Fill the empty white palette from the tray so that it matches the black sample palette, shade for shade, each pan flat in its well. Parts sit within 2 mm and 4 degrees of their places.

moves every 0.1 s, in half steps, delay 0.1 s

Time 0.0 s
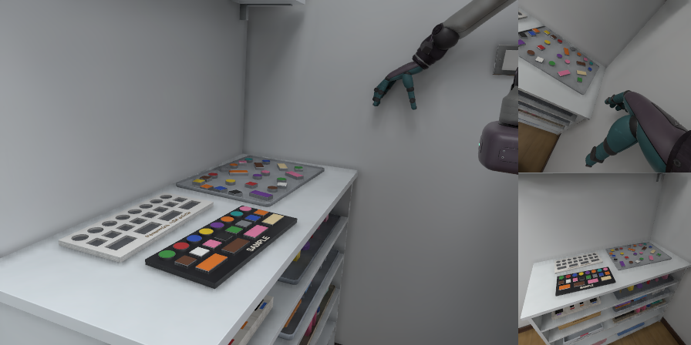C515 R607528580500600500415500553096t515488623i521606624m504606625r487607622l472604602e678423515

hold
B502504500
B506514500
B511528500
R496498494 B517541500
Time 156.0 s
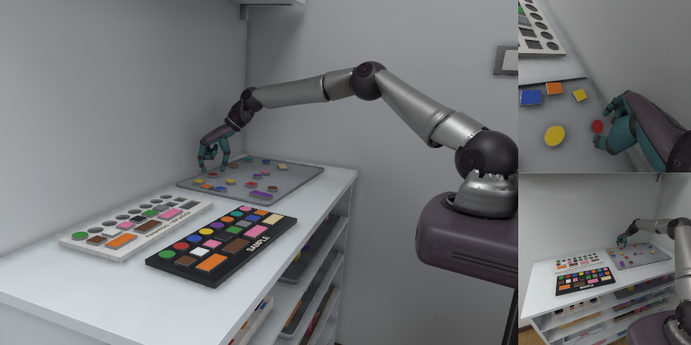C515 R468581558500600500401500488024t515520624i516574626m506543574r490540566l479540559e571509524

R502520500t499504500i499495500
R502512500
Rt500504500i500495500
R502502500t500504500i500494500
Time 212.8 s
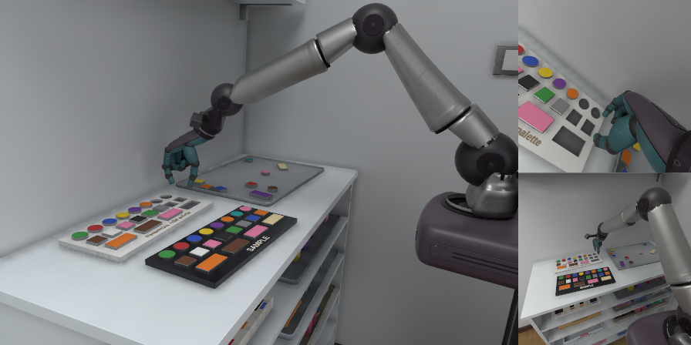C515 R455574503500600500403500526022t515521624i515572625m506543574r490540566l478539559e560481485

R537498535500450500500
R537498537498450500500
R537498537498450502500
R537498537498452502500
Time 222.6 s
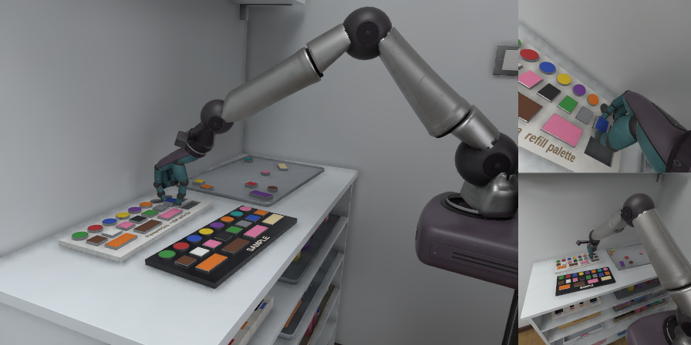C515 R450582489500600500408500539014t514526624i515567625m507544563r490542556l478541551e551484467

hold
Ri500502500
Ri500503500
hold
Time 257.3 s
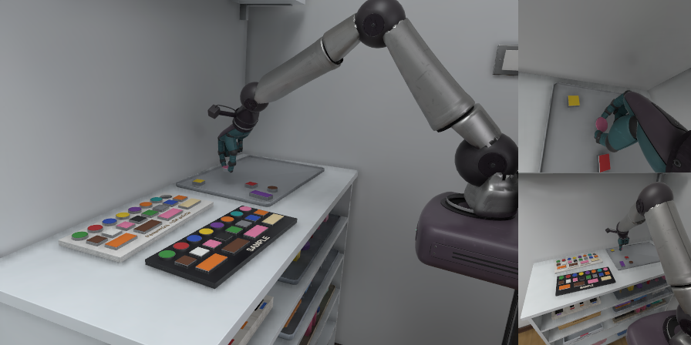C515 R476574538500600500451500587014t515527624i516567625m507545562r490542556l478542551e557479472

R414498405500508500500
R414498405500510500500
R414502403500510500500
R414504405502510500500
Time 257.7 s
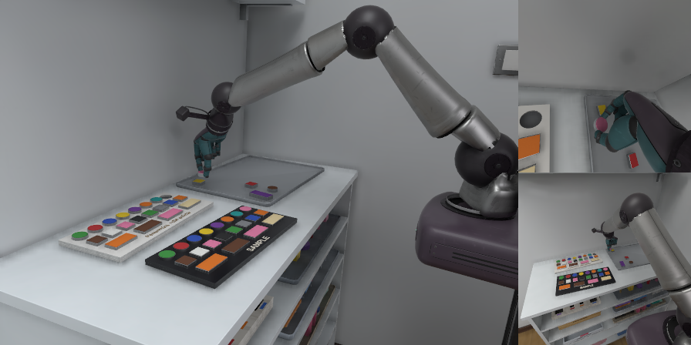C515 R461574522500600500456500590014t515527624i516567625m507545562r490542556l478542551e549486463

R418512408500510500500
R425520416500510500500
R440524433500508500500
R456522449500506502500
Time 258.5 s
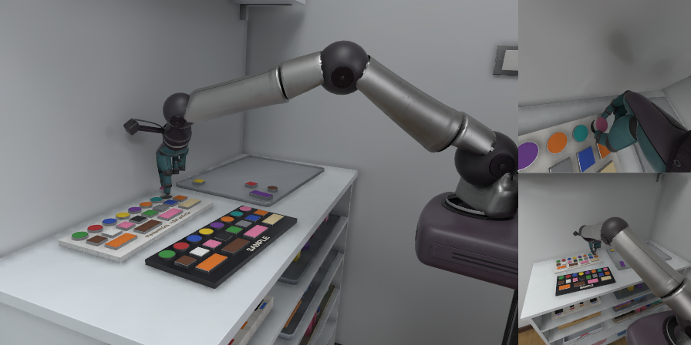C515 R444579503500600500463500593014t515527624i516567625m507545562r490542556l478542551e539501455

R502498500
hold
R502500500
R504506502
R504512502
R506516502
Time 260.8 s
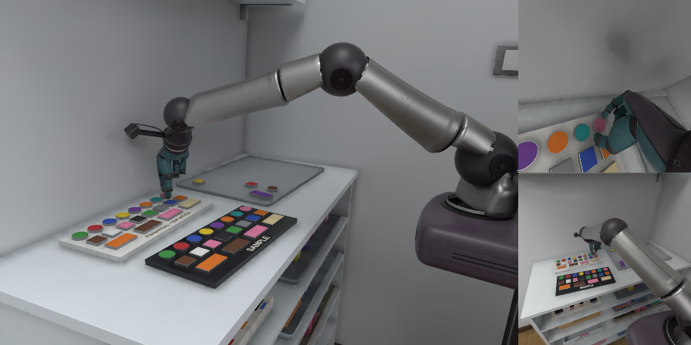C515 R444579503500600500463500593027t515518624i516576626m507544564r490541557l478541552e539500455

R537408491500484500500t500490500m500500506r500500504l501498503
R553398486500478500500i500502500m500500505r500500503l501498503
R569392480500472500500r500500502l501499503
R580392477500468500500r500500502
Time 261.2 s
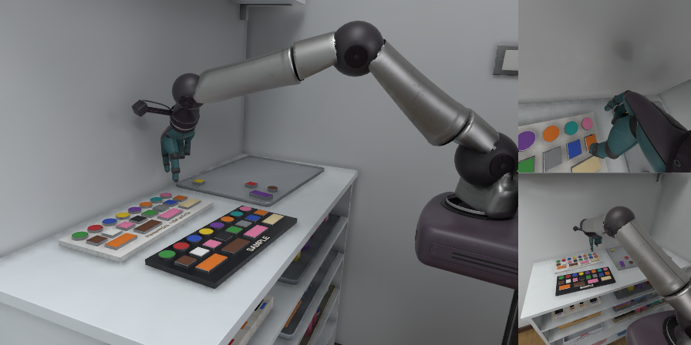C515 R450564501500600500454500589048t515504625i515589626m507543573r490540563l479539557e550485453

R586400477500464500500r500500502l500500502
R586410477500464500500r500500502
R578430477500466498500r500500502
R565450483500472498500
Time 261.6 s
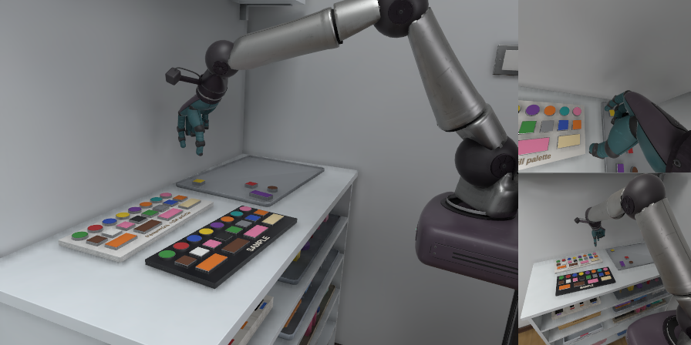C515 R464548497499600501437499578048t515504625i515589626m507543574r490540565l478539559e568469454

R541472489
R522486496498492500500
hold
hold
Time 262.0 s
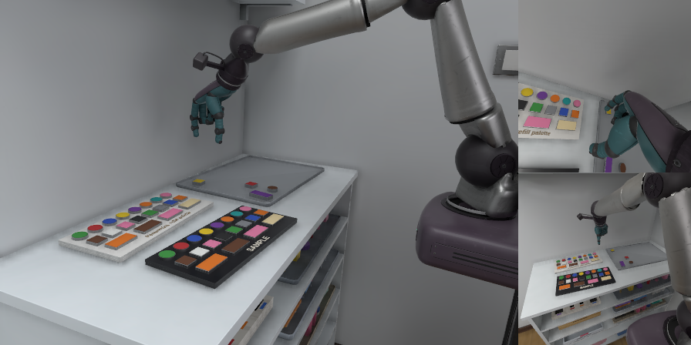C515 R470543495500600500430500571048t515504625i515589626m507543574r490540566l478539559e574465455

R502498500500500500500
hold
hold
hold
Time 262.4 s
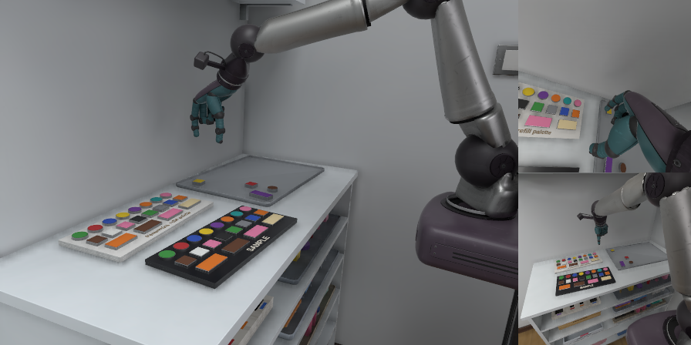C515 R470543495500600500429500571048t515504625i515589626m507543574r490540566l478539559e574465455

hold
hold
hold
hold
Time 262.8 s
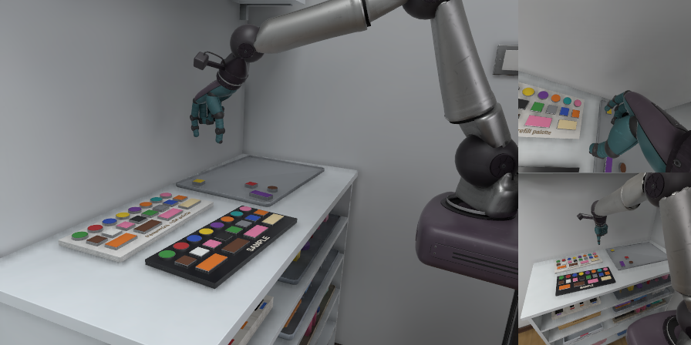C515 R470543495500600500430500571048t515504625i515589626m507543574r490540566l478539559e574465455

hold
hold
hold
hold
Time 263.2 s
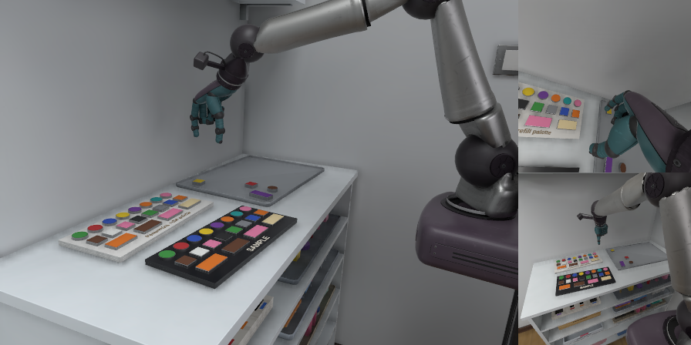C515 R470543495500600500430500571048t515504625i515589626m507543574r490540566l478539559e574465455

done
